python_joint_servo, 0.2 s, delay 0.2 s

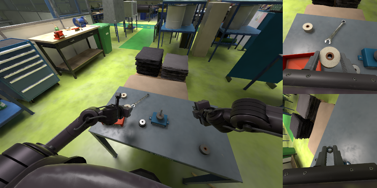R joints 119 56 -127 130 -47 -37 -148, 521 -181 205, 72 7 -69, -58 -47 -66, 15. L joints -13 44 -4 138 -41 -64 -100, 457 220 141, 72 0 -69, 1 -100 1, 53. Torso joints 754. Base. Camera 132 23 647, 67 20 -71, 29 -96 0
right.servo_j([2.080, 0.978, -2.223, 2.276, -0.819, -0.652, -2.575])
right.gripper.move(0.015)
left.servo_j([-0.230, 0.773, -0.070, 2.402, -0.718, -1.114, -1.737])
left.gripper.move(0.053)
torso.move(0.754)
base.move(0.000, 0.000, 0.000)

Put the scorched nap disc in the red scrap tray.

right.servo_j([2.079, 0.977, -2.222, 2.273, -0.819, -0.651, -2.575])
right.gripper.move(0.000)
left.servo_j([-0.597, 1.030, 0.072, 2.376, -0.262, -0.992, -1.795])
left.gripper.move(0.045)
